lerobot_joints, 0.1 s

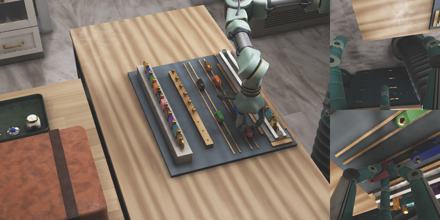R joints 85 40 -95 100 -126 99 23, 504 -206 925, 0 0 -100, -99 -13 0, 14, tips 0 -16 147, 12 7 147, -13 8 147. L joints 112 30 -92 88 -114 123 -74, 519 153 1175, 0 0 -100, 0 -100 0, 142, tips 0 82 147, 71 -41 147, -71 -41 147. Torso joints 411. Base. Camera 1487 592 2136, -46 -57 -67, -77 64 -2
{"right_j1.pos": 84.5, "right_j2.pos": 40.3, "right_j3.pos": -95.1, "right_j4.pos": 100.1, "right_j5.pos": -126.0, "right_j6.pos": 98.6, "right_j7.pos": 22.9, "right_grip.pos": 10, "right_thumb_x.pos": 0.0, "right_thumb_y.pos": -16.0, "right_thumb_z.pos": 146.8, "right_index_x.pos": 11.9, "right_index_y.pos": 6.8, "right_index_z.pos": 146.8, "right_middle_x.pos": -13.3, "right_middle_y.pos": 8.1, "right_middle_z.pos": 146.7, "left_j1.pos": 112.0, "left_j2.pos": 29.9, "left_j3.pos": -92.1, "left_j4.pos": 87.6, "left_j5.pos": -114.3, "left_j6.pos": 123.5, "left_j7.pos": -74.0, "left_grip.pos": 100, "left_thumb_x.pos": 0.0, "left_thumb_y.pos": 82.0, "left_thumb_z.pos": 146.6, "left_index_x.pos": 71.1, "left_index_y.pos": -41.1, "left_index_z.pos": 146.5, "left_middle_x.pos": -71.1, "left_middle_y.pos": -41.0, "left_middle_z.pos": 146.5, "t1.pos": 411.0, "forward.pos": 0.0, "left.pos": 0.0, "turn_left.pos": 0.0}

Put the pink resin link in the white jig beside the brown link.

{"right_j1.pos": 84.6, "right_j2.pos": 40.3, "right_j3.pos": -95.1, "right_j4.pos": 100.1, "right_j5.pos": -126.0, "right_j6.pos": 98.6, "right_j7.pos": 22.9, "right_grip.pos": 0, "right_thumb_x.pos": 0.0, "right_thumb_y.pos": -7.3, "right_thumb_z.pos": 142.9, "right_index_x.pos": 4.1, "right_index_y.pos": 2.9, "right_index_z.pos": 142.1, "right_middle_x.pos": -3.6, "right_middle_y.pos": 1.2, "right_middle_z.pos": 141.8, "left_j1.pos": 112.0, "left_j2.pos": 29.9, "left_j3.pos": -92.1, "left_j4.pos": 87.6, "left_j5.pos": -114.3, "left_j6.pos": 123.5, "left_j7.pos": -74.0, "left_grip.pos": 100, "left_thumb_x.pos": 0.0, "left_thumb_y.pos": 82.0, "left_thumb_z.pos": 146.6, "left_index_x.pos": 71.1, "left_index_y.pos": -41.1, "left_index_z.pos": 146.5, "left_middle_x.pos": -71.1, "left_middle_y.pos": -41.0, "left_middle_z.pos": 146.5, "t1.pos": 411.0, "forward.pos": 0.0, "left.pos": 0.0, "turn_left.pos": 0.0}
